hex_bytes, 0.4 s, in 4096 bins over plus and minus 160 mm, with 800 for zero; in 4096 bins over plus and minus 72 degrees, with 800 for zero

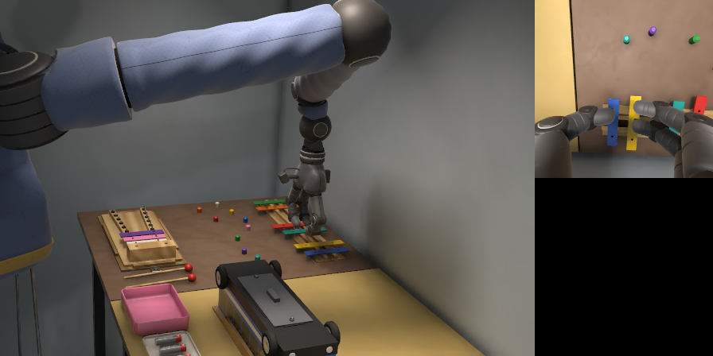R 133 649 1618, -1 100 -2, -35 1 94, 24, tips 0 -24 159, 15 22 160, -15 22 161. Base. Camera 719, 2 31 95, 100 -6 0

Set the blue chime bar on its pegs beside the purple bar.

5D872190B7F57FD803D6B800800800800800800800800800800800800
